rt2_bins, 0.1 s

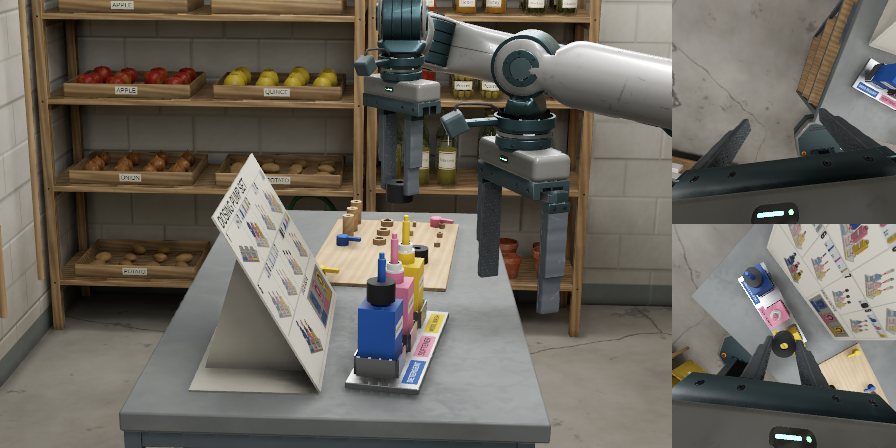R 617 -153 263, -1 0 -100, 30 -95 0, 42. L 674 312 254, 0 0 -100, 0 -100 0, 128. Base. Camera 1323 1401 679, -35 -90 -27, -93 36 0

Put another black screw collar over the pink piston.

0 131 134 121 128 128 134 189 128 128 128 128 128 128 0 128 128 128
